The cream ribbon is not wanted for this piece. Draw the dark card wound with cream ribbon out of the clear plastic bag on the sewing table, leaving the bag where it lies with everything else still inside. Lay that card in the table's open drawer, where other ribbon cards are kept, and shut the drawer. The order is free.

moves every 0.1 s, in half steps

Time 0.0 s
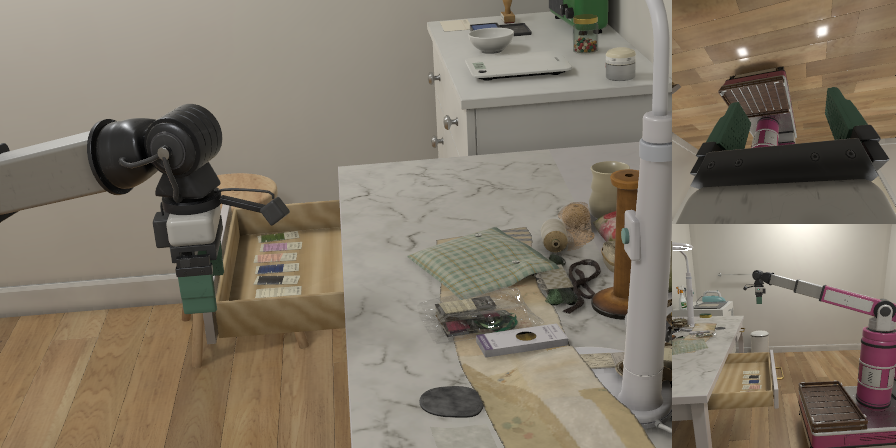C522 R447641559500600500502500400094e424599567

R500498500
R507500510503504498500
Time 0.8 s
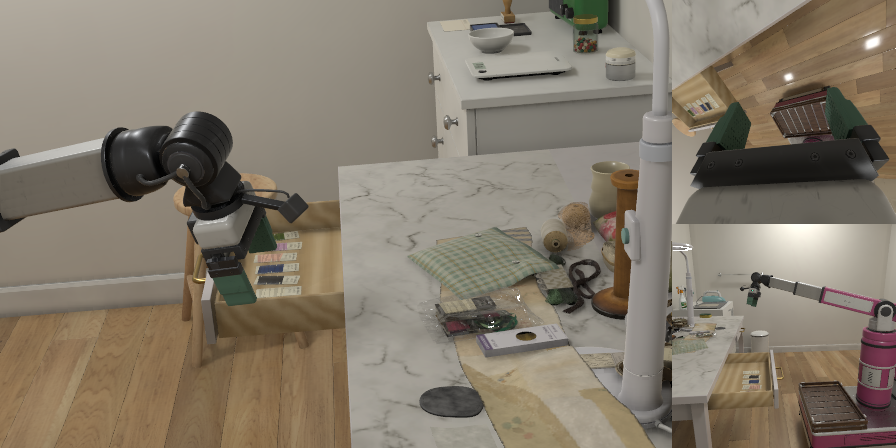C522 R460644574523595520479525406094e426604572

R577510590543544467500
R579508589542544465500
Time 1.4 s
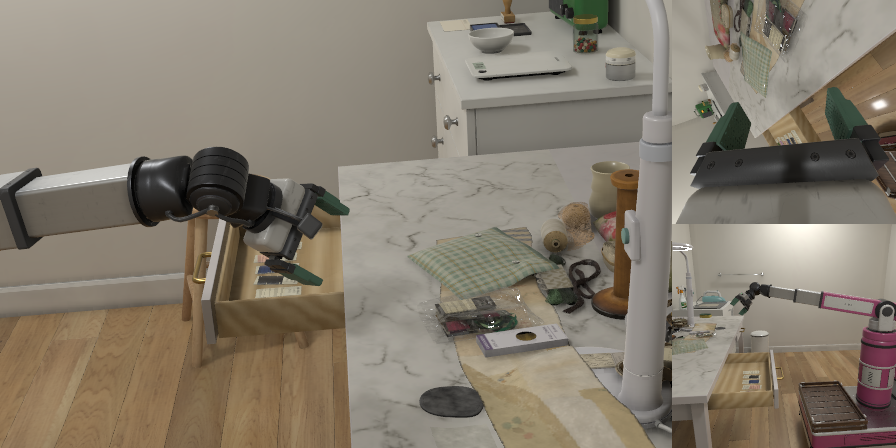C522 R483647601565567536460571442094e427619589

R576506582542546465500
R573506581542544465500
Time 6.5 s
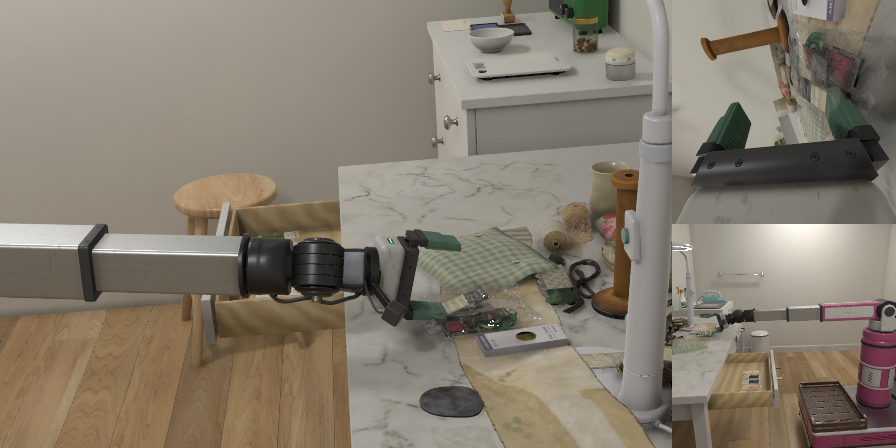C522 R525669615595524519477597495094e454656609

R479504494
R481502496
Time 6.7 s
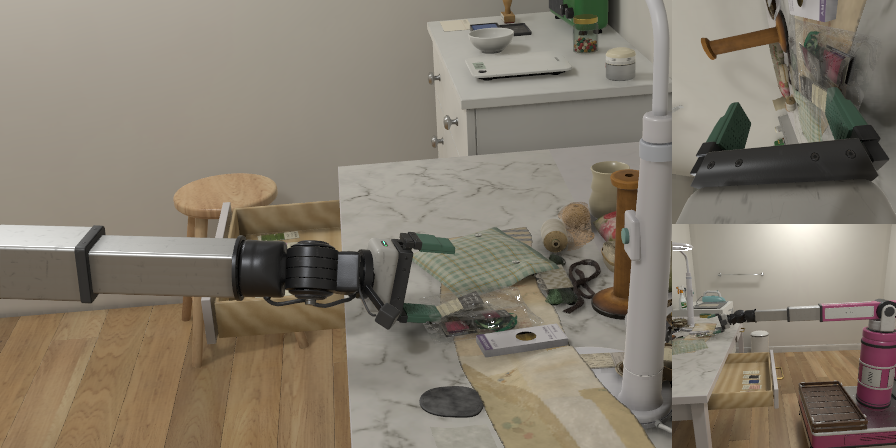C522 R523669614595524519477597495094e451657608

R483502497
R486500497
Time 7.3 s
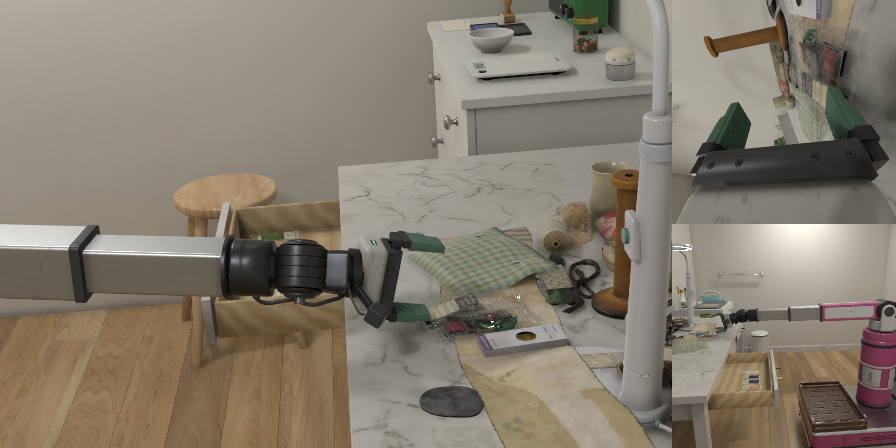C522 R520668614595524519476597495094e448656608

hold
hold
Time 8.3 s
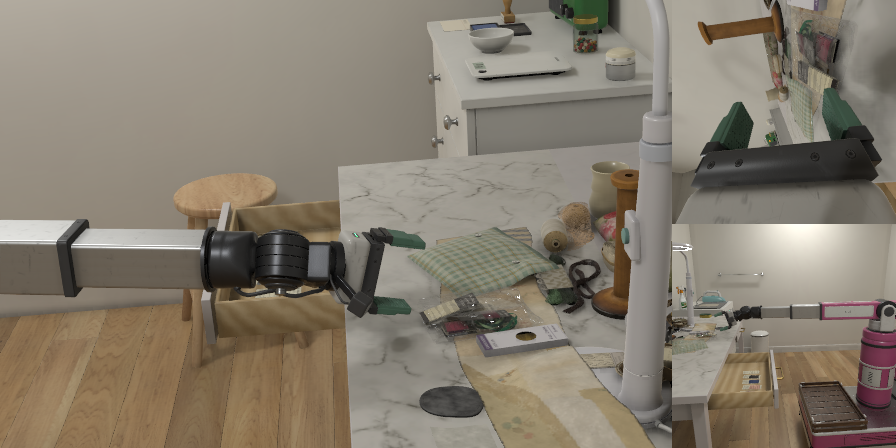C522 R512666614592531524472595485080e442651606

R474510505463464520500
R477514506458458523493
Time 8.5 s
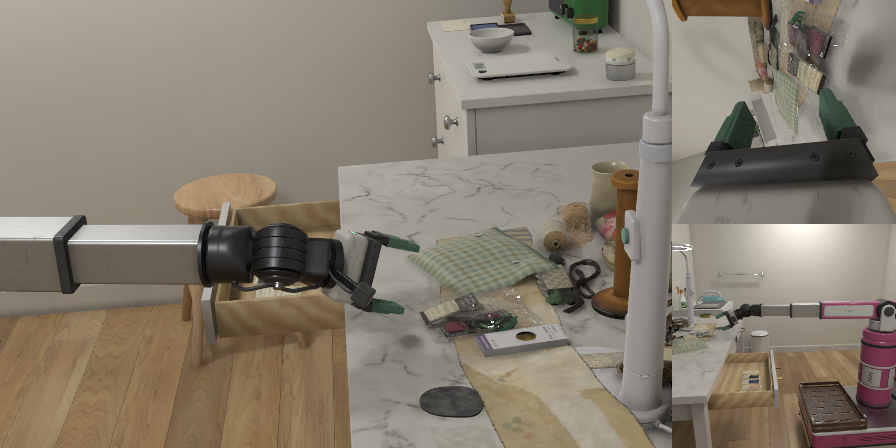C522 R509667615586541531469589468073e442649604

R479516504457456526500
R478516503457456526493
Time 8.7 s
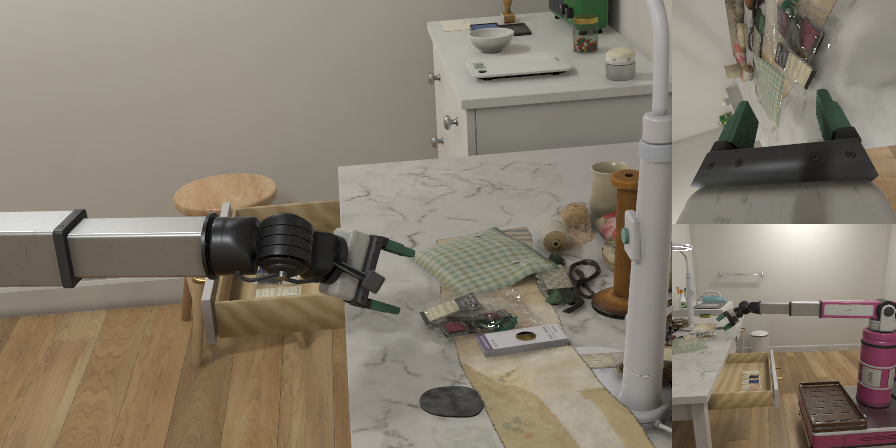C522 R507669615576553536467580450066e444645602

R479516502456456524500
R482516502456456524495
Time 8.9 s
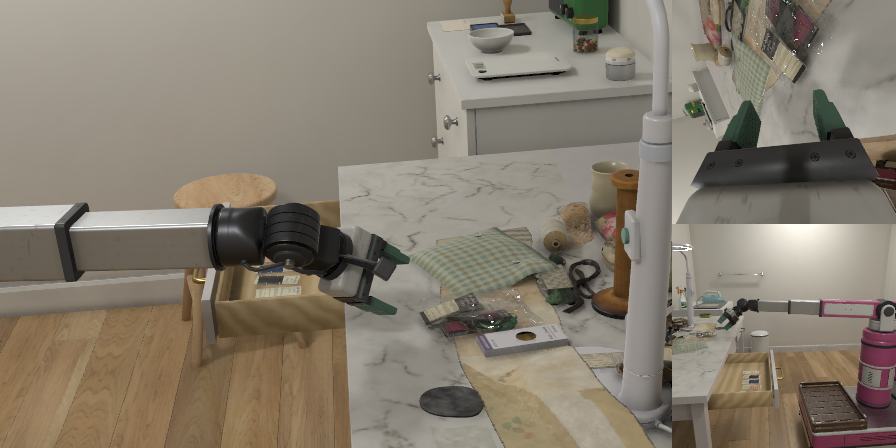C522 R505671615566565538470569434061e447641601

R489518502456456524500
R494520502457458526496
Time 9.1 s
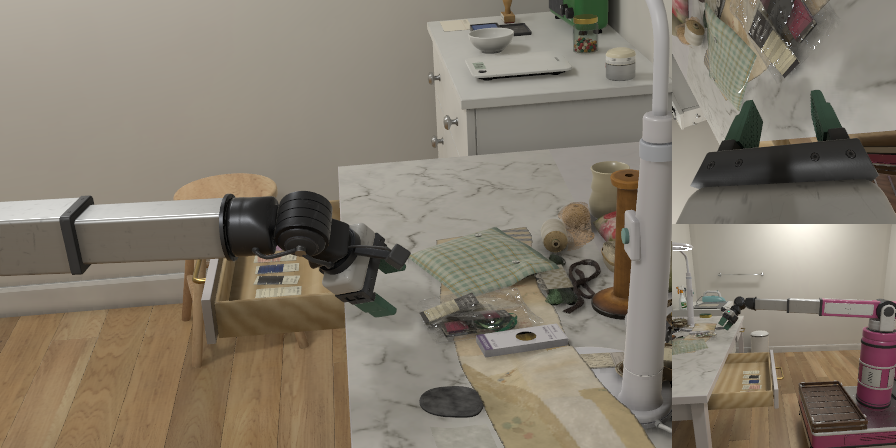C522 R504673615554576536476555420057e451638601

R500520500457458526500
R503518498457458526496
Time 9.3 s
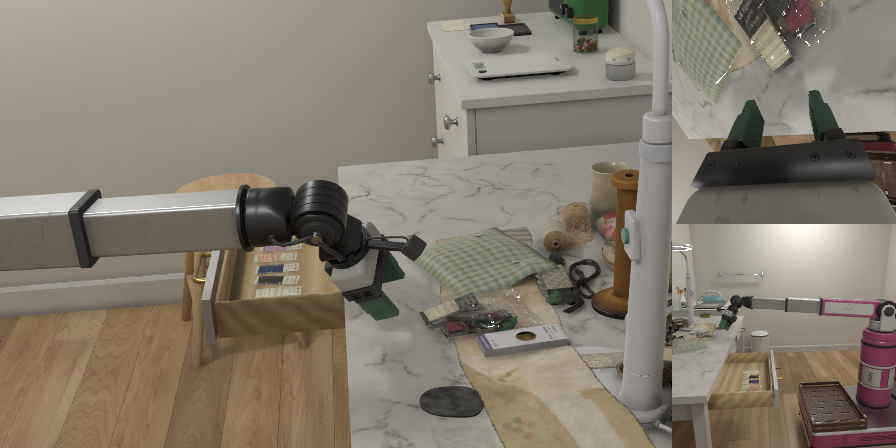C522 R504675615542585531484541410053e457636603

R506518498455456526500
R506518498456456524496
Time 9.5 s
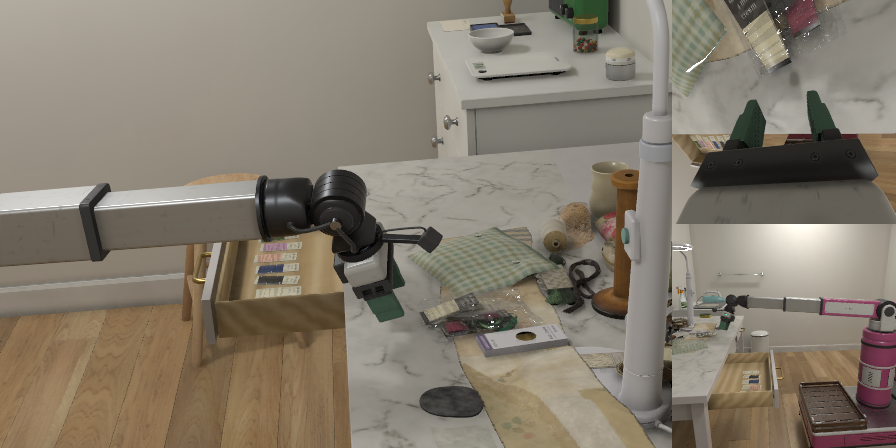C522 R504677615533591525492529405053e463634606

R505518497458458523500
R504516495462464523500
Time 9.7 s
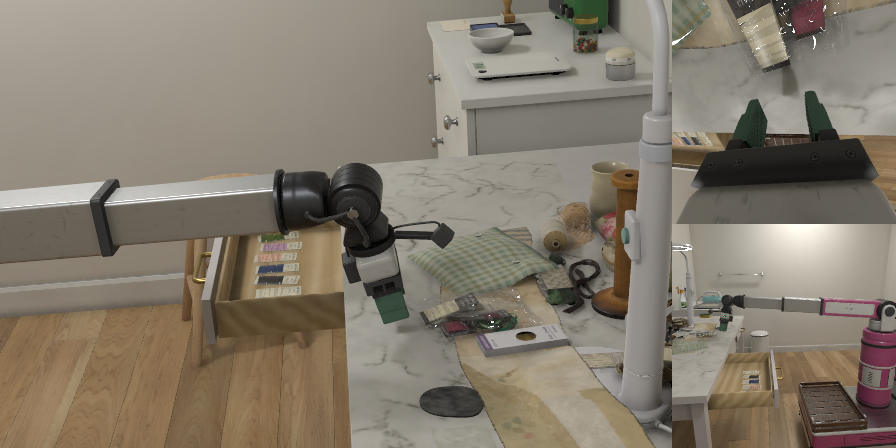C522 R505679614520597513508511401049e469633610

R503512498471472517500
R503506498481480511500
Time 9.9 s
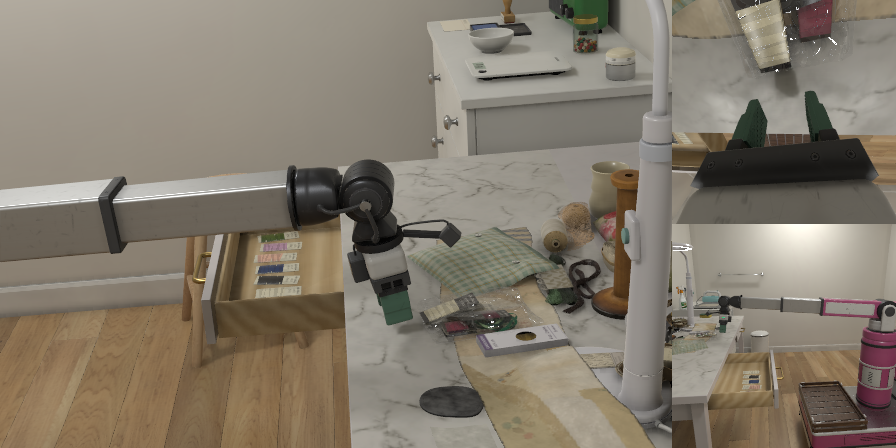C522 R505680614514599505517502401049e473634613

R502502499490490507500
hold
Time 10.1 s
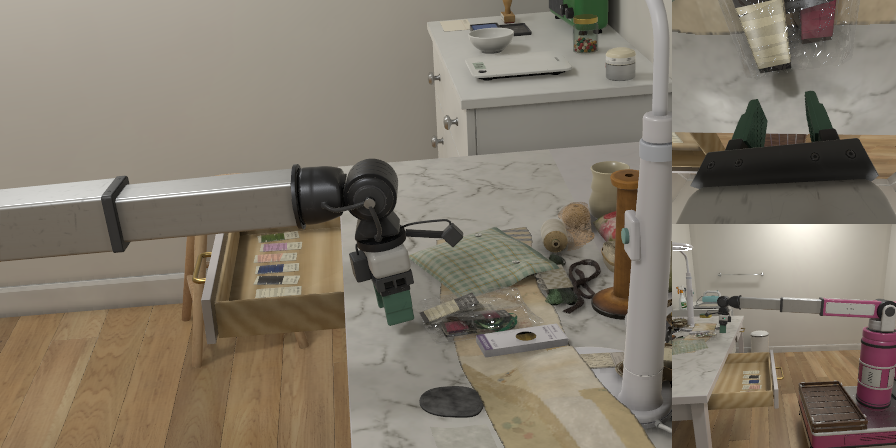C522 R505681614511599502519500402049e474634615

hold
hold
R507506503500500500497
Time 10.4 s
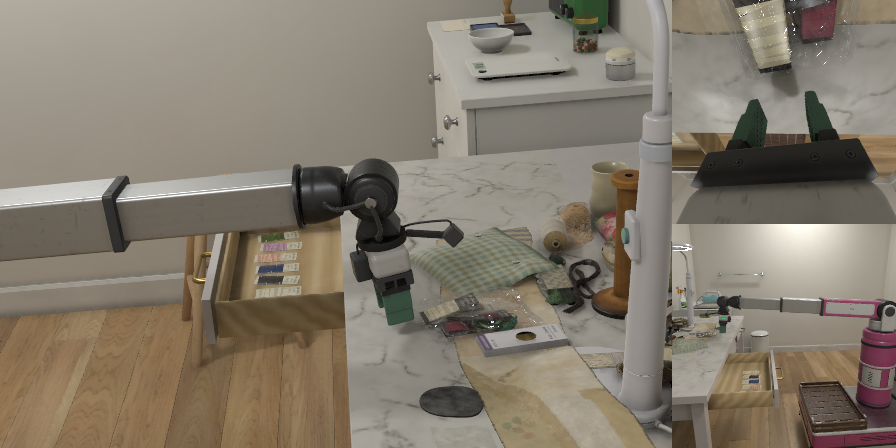C522 R505681614511599502519500402049e475634615

R513514506500500500495
R519520507
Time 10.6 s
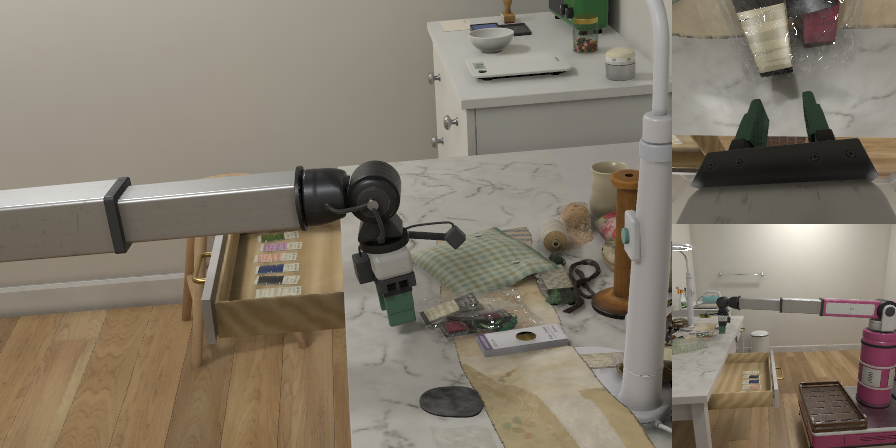C522 R506682615511599502519500402044e476635615

R522518507
R523512506
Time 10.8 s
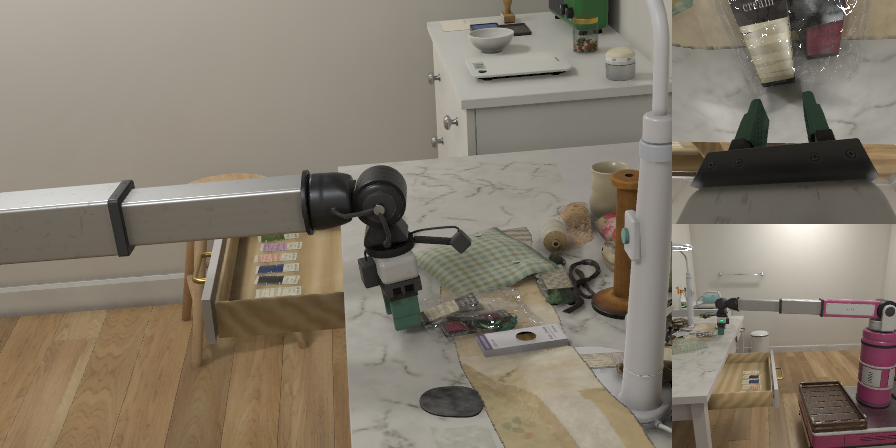C522 R509684615511599502519500402044e478637616

R523506506500500500495
R517502503
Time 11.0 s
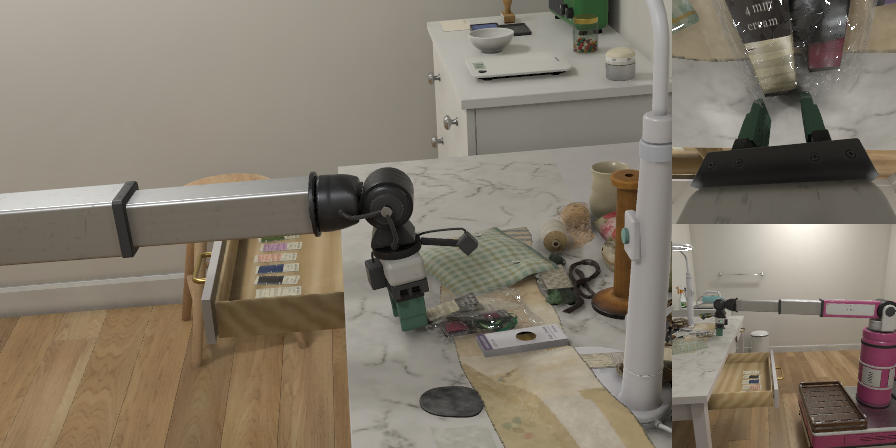C522 R511685616511599502519500402039e480638616

hold
hold
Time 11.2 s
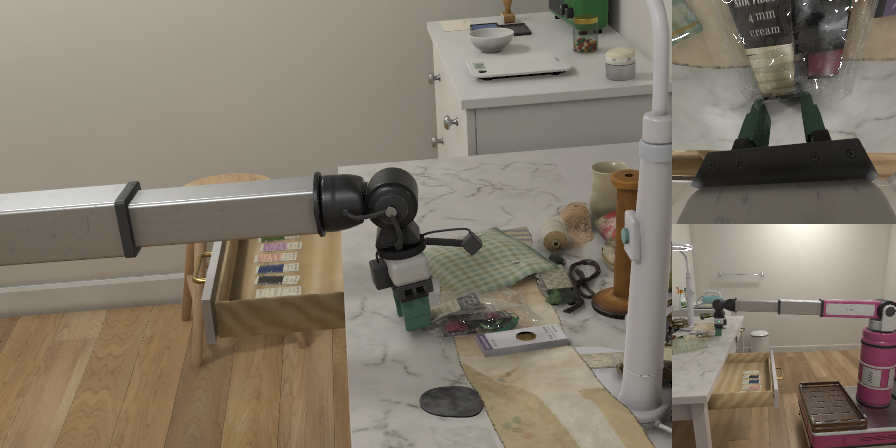C522 R512685616511599502519500402039e481638617

R500498500502500499490
R500498500500500500490
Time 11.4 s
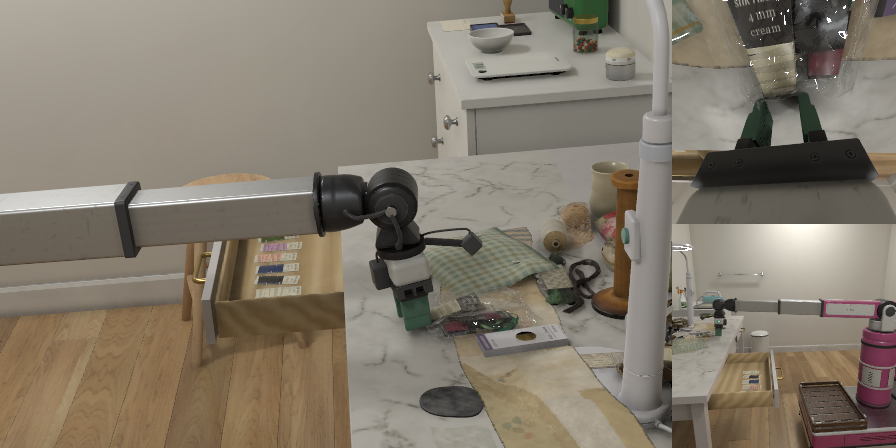C522 R512685616511599502519500402035e481638617

hold
hold
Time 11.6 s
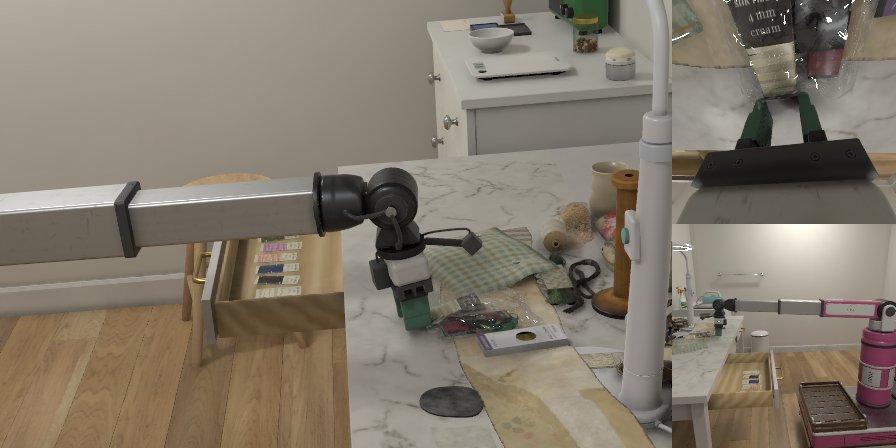C522 R512685616511599502519500402034e481638617

hold
R500498500500500500504
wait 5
R493498497
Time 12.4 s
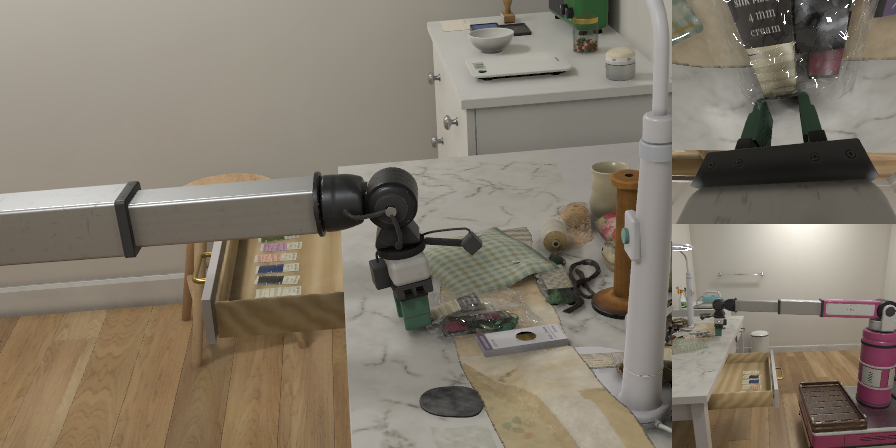C522 R512685616511599502519500402034e481638617

R486498497
R483498497
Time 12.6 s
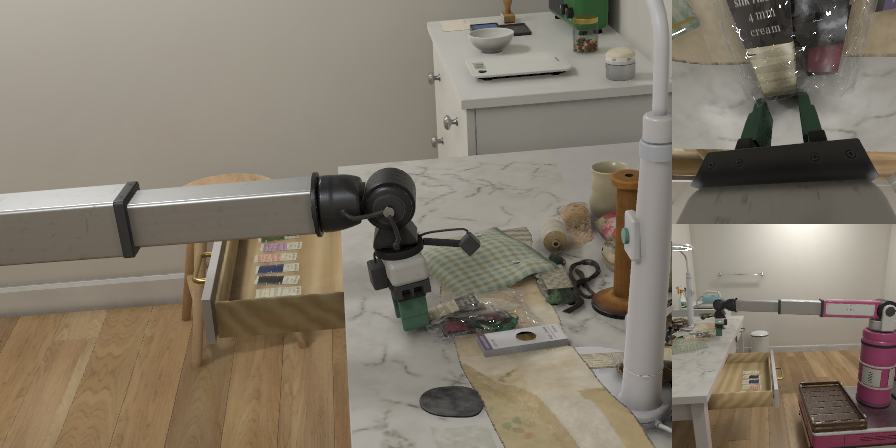C522 R511685616511599502519500402034e480638616

R484498498
R489498498
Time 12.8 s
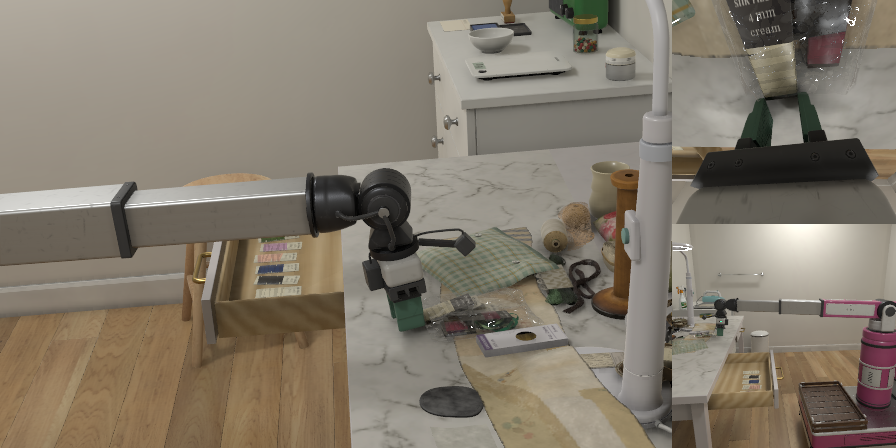C522 R509685616511599502519500402034e478638616

hold
hold
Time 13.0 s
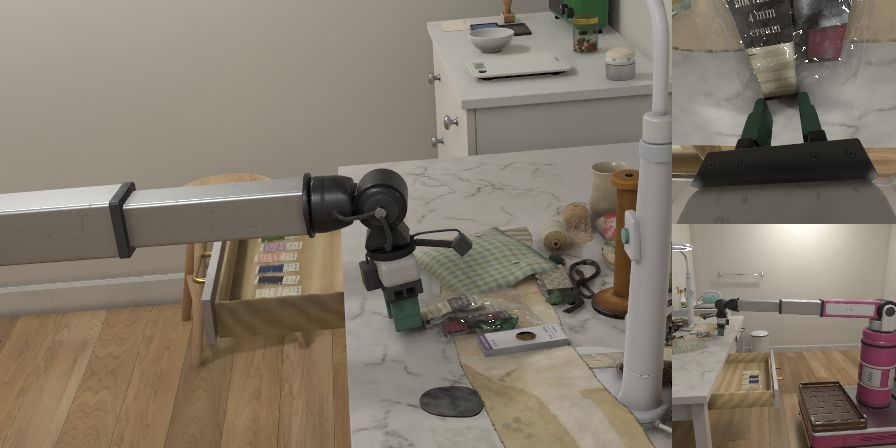C522 R508685615511599502519500402034e478638616

hold
hold
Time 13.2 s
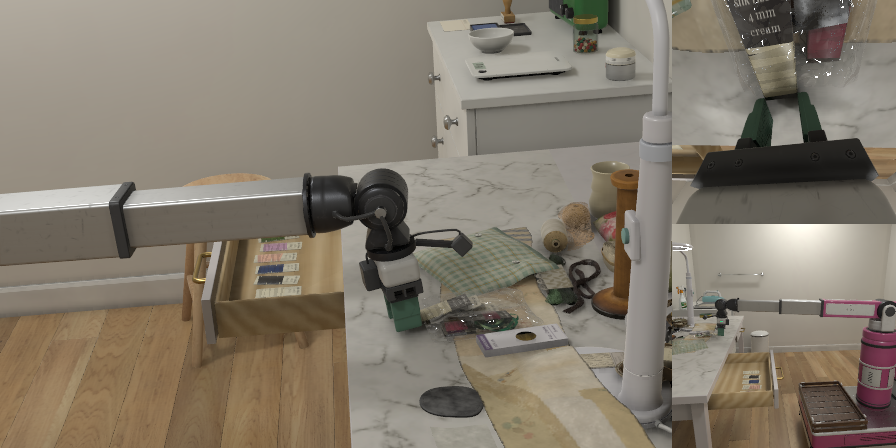C522 R508685615511599502519500402034e478638616

hold
hold
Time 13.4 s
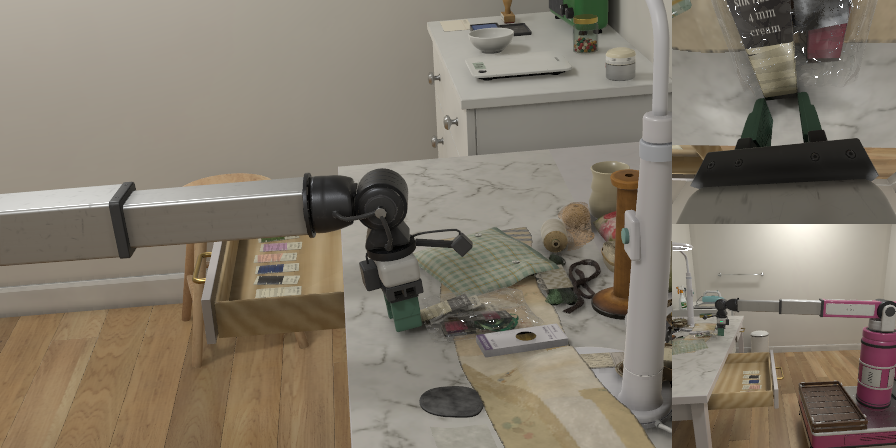C522 R508685615511599502519500402034e478638616

hold
R494496499499500503500
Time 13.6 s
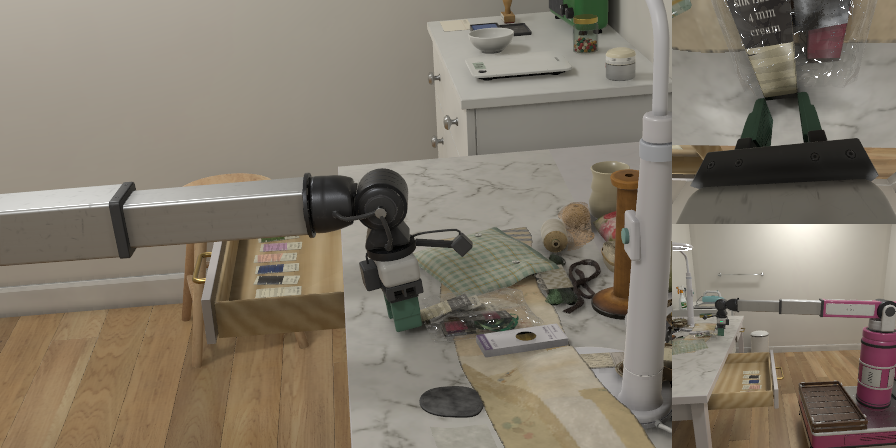C522 R508685615511599502519500402034e478638616

R486494497498500508500
R472488494497500514500
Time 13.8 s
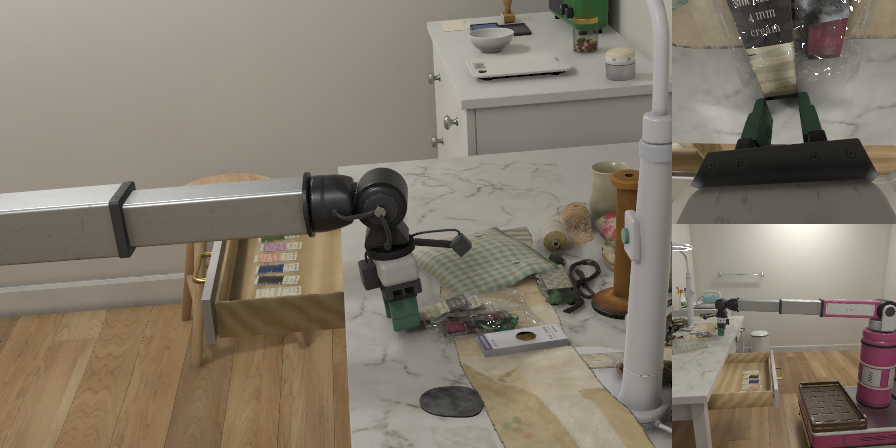C522 R507684615509600502519500402034e478637616

R461484492496500519500
R447480489495500525500
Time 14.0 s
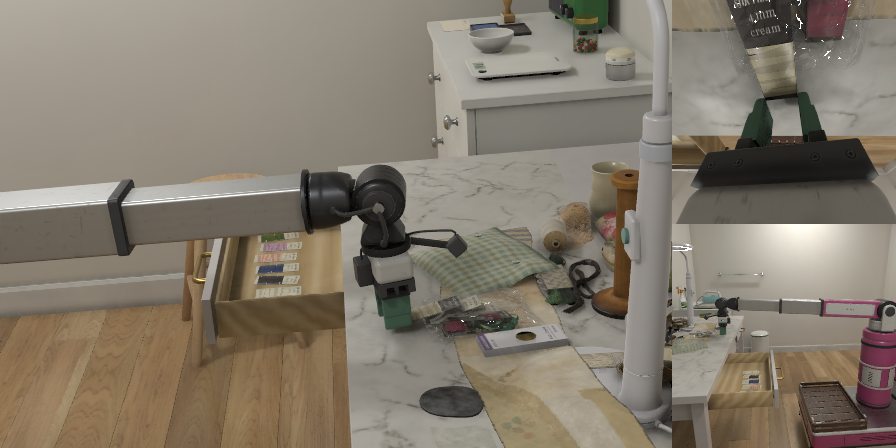C522 R503683614503600500519500402034e477636616

R438478491495500525500
R431472498496500522500
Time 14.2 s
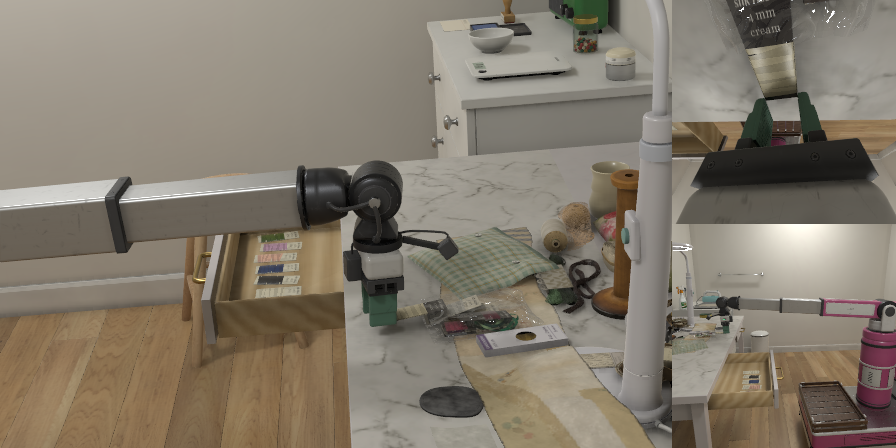C522 R498681613494600499519500402034e475634616

R430470511497502517500
R432472536
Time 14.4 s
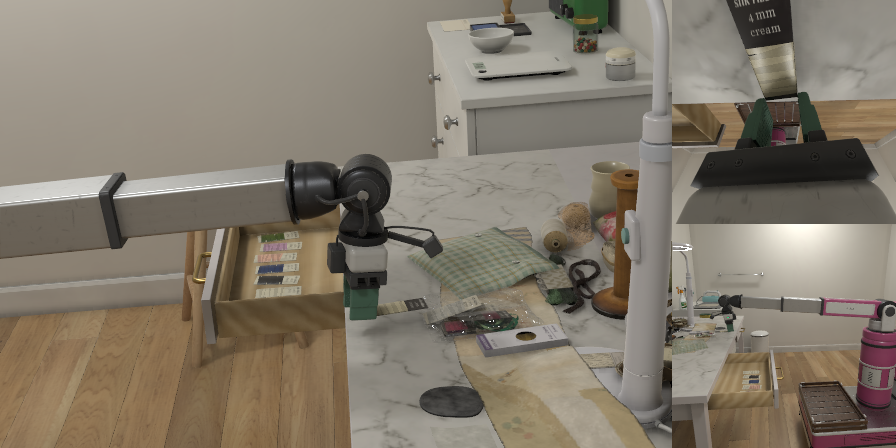C522 R490678614488599497519500402034e471632617

R437478561501504504500
R442486587501506502500
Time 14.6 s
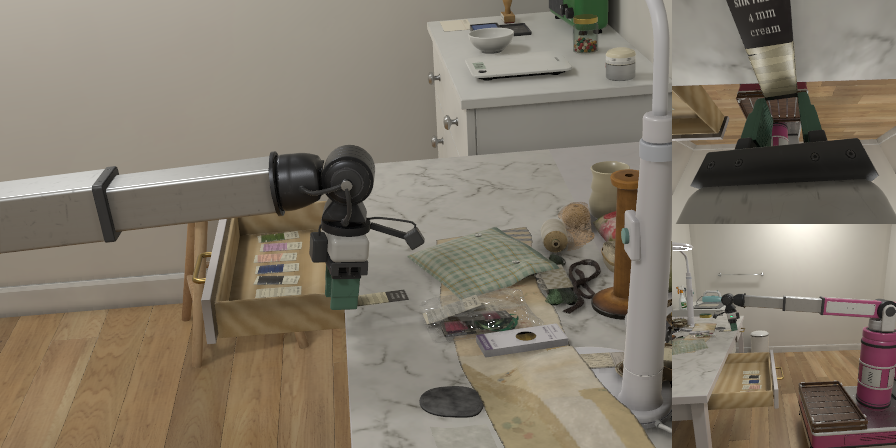C522 R484676620487599497518500402034e465630622

R448494602500510500500
R449498611500510500500
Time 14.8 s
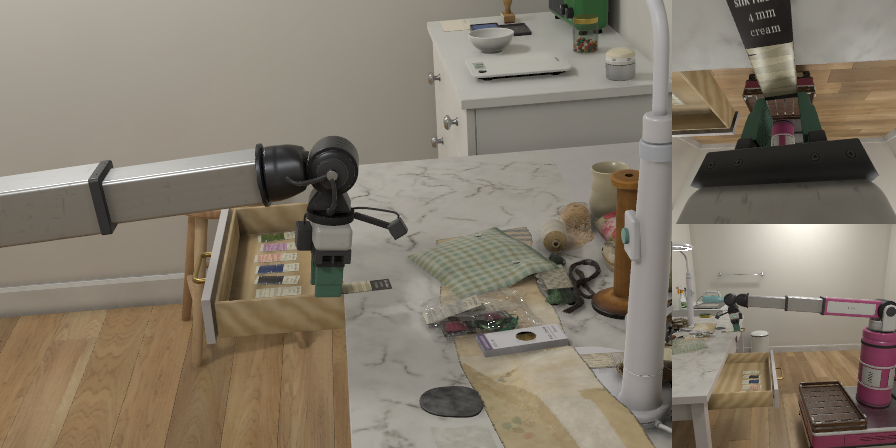C522 R479676630486599498515500401034e460630631

R450498613500510500500
R449498611501508502500
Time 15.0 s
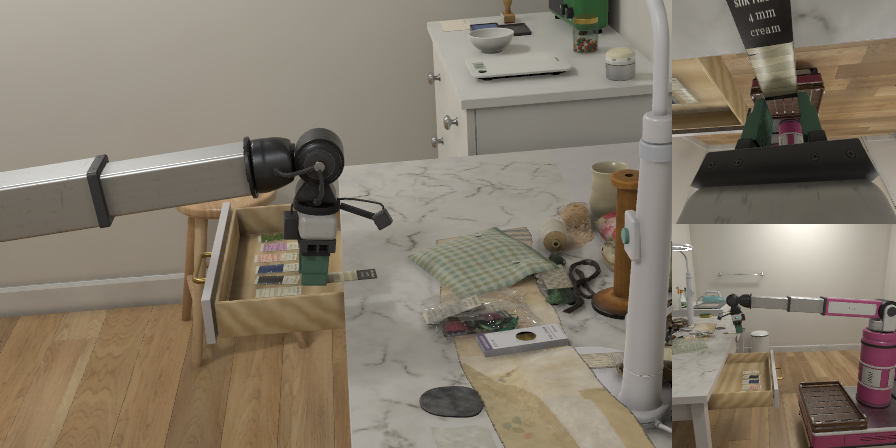C522 R473676641486599498511500401034e455630641

R449498611500508500500
R449498611500508500500
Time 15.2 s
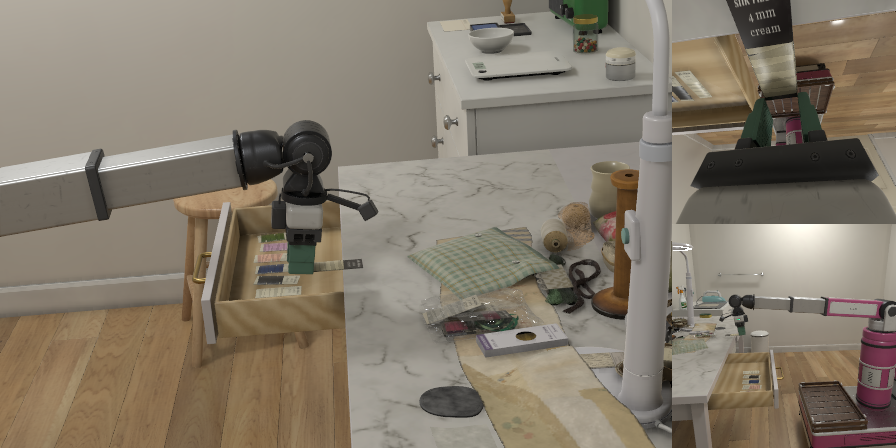C522 R470676649486599498509500400034e450630651

R452498612500510500500
R454506608503508501500
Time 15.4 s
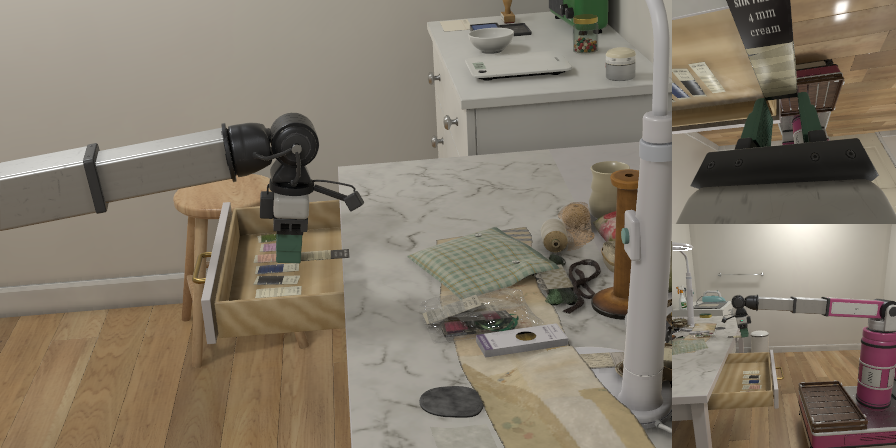C522 R463676663486599498506499400034e445630661

R457516601503506501500
R462534590500504500500
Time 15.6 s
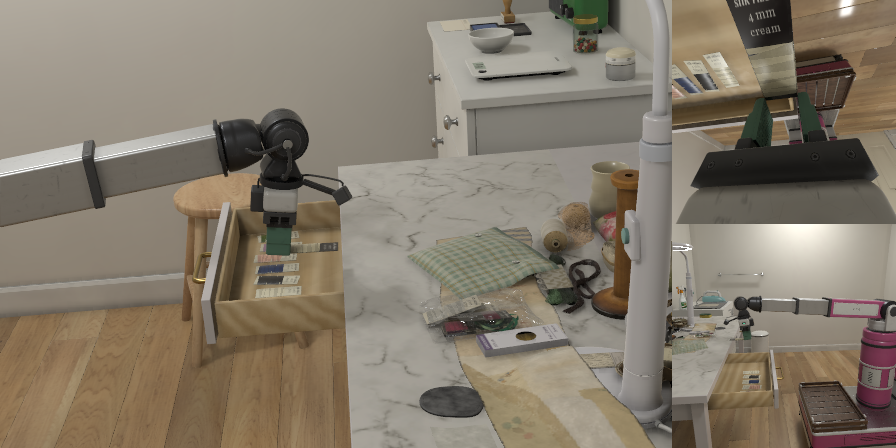C522 R459677674486599499503500400034e441631669

R470548580500504500500
R480564564
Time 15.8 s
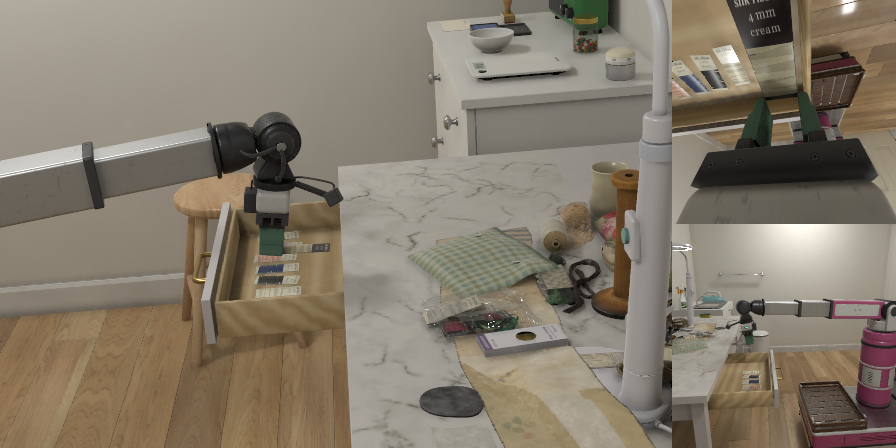C522 R456680680486599499502499400034e438635677

R487572545
R492578527
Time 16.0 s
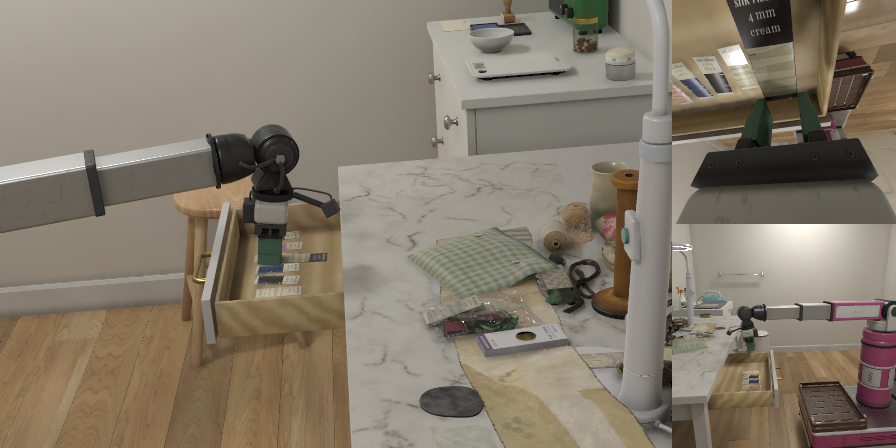C522 R454689687486599499502500400034e436642681

R494578513
R498574504
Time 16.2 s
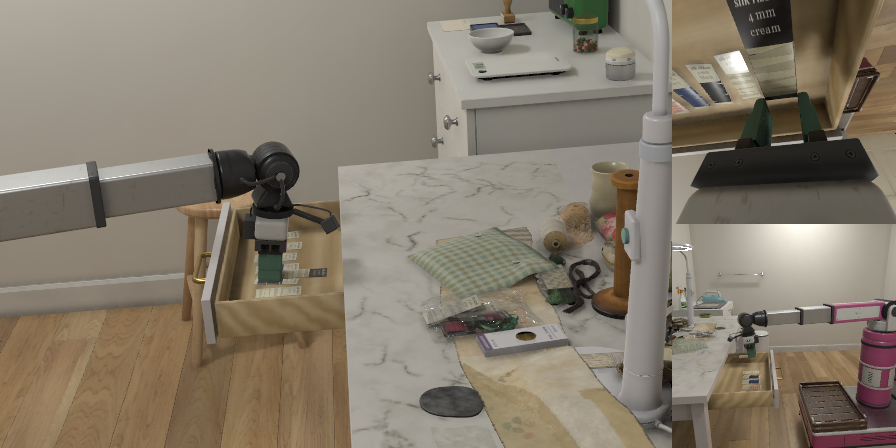C522 R453697689486599499502500400034e436649683

R500566500
R502552499
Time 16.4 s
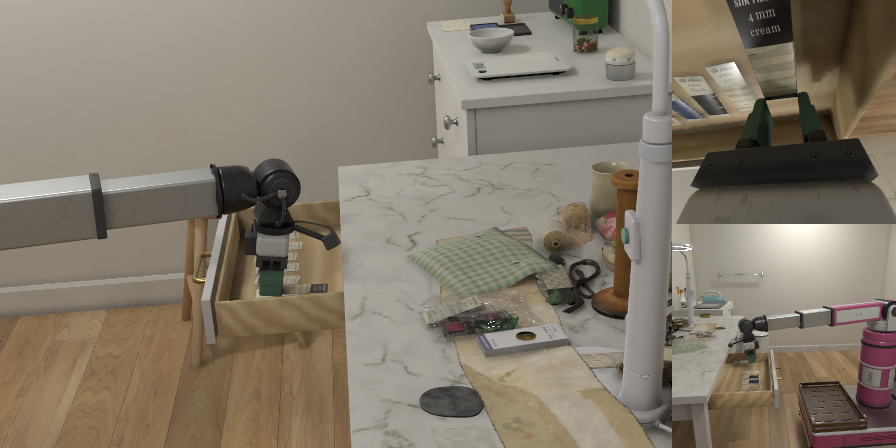C522 R453705689486599500502500400034e436655683

R502536499
R500522500
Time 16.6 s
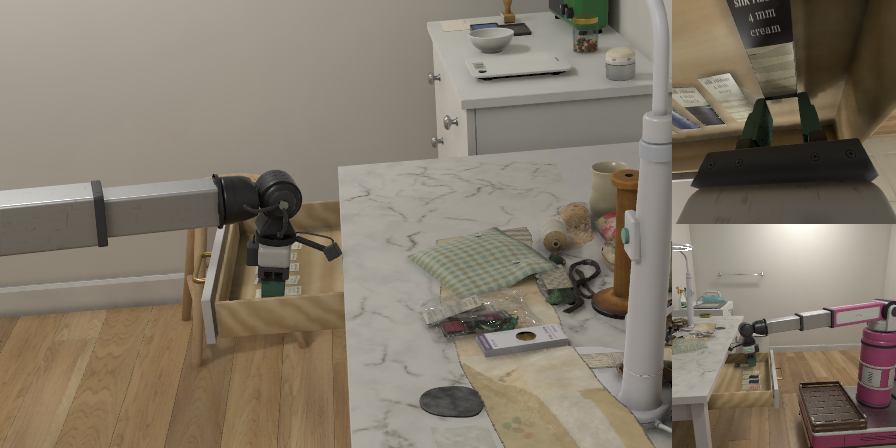C522 R453708689486599500502500400034e436659683

R499512498
hold
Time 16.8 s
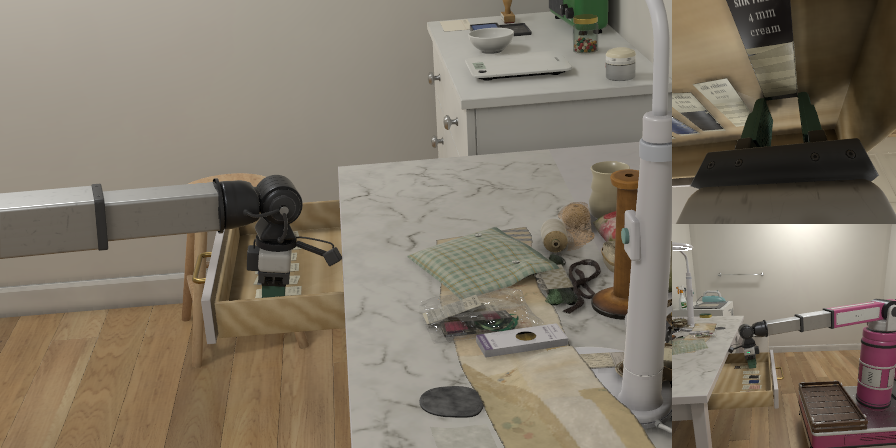C522 R453710689486599500502500400034e436661683

R502500499
hold
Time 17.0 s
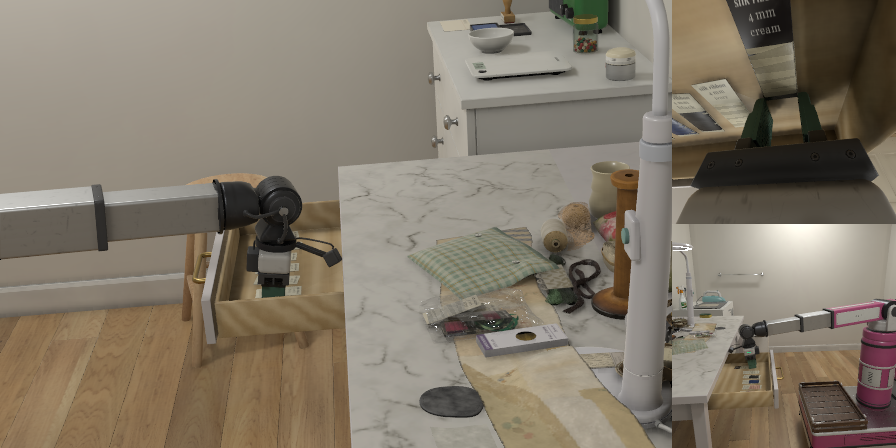C522 R453711689486599500502500400034e436661683

hold
hold
R499498498500500500509
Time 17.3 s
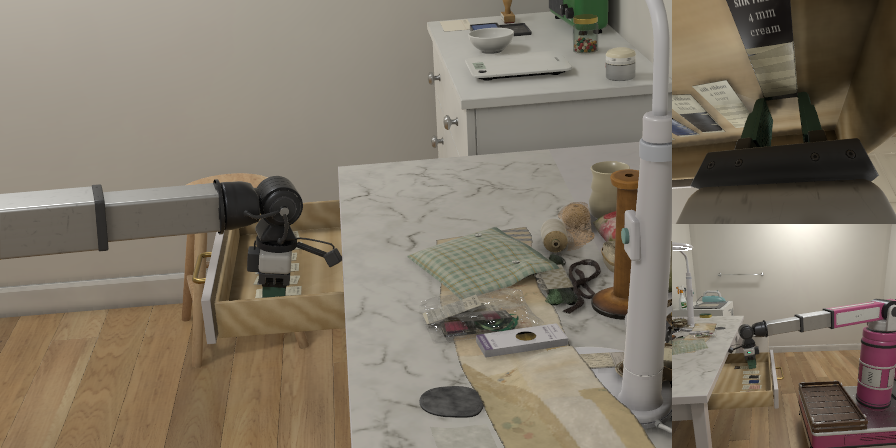C522 R453711689486599500502500400034e436661683

hold
R500498500500500500510
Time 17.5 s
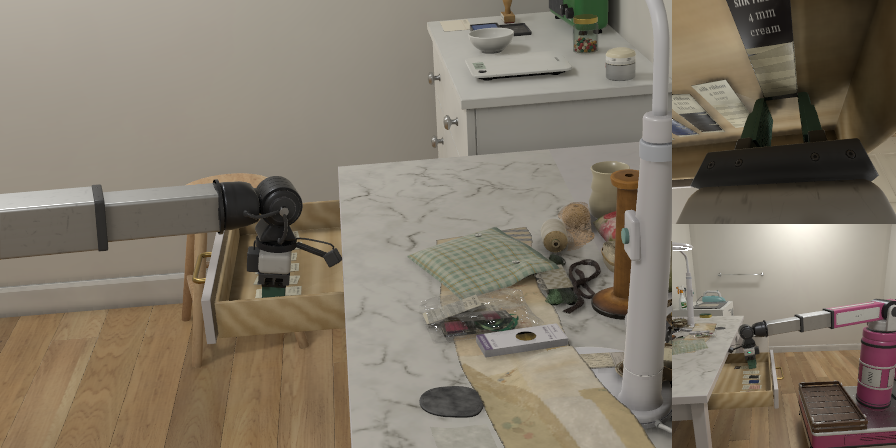C522 R453711689486599500502500400034e436661683

R500498500500500500508
hold
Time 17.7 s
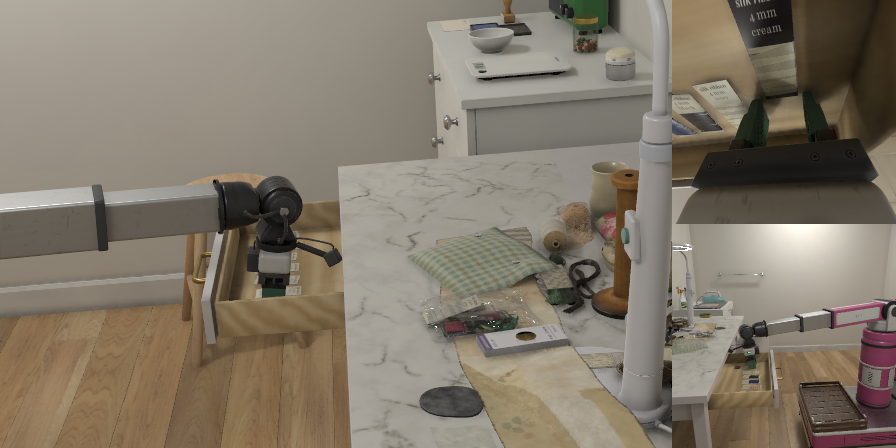C522 R453711689486599500502500400043e436661683

hold
R502498499500500500506
R502496499
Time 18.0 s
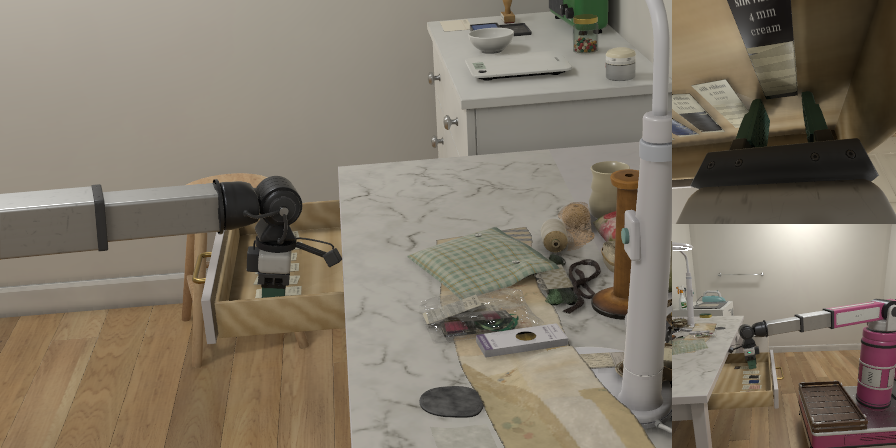C522 R453711689486599500502500400042e436661683

R500490500501500494500
R500480500501500487500
